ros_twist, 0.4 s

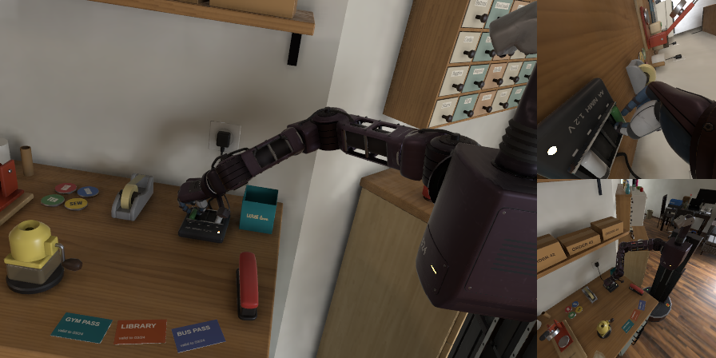R 576 -320 37, 0 -49 -87, 100 1 0, 7, tips 13 25 104, 13 51 106, 6 37 56, -8 36 49, -18 34 45. Camera 394 573 608, 1 -89 -45, -99 -8 14

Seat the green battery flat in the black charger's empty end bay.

twist: {linear: {x: -0.004, y: 0.005, z: 0.057}, angular: {x: 0.00, y: 0.00, z: 0.00}}
gripper: {position: 0.023}
thumb: {thumb_x: 0.000, thumb_y: -0.018, thumb_z: 0.000}
index: {index_x: 0.001, index_y: 0.024, index_z: 0.000}
middle: {middle_x: 0.000, middle_y: 0.000, middle_z: 0.012}
ring: {ring_x: 0.000, ring_y: -0.004, ring_z: 0.010}
little: {little_x: -0.002, little_y: -0.003, little_z: 0.012}
